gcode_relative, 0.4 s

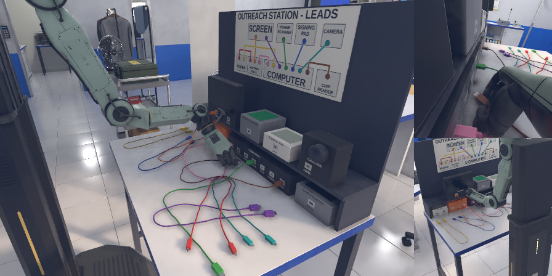R 658 -69 -2, 45 -5 -89, -13 -99 0, 14, tips 23 33 128, 23 80 130, 8 53 89, -13 49 80. Camera 172 -937 566, 35 84 -42, 92 -39 -1

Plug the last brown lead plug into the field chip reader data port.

G91 G1 X-0.3 Y-0.5 Z1.1 A0.0 B0.0 C0.0 S5.7
M100 (thumb) -1.0 4.6 -0.8
M100 (index) 1.3 -7.1 0.3
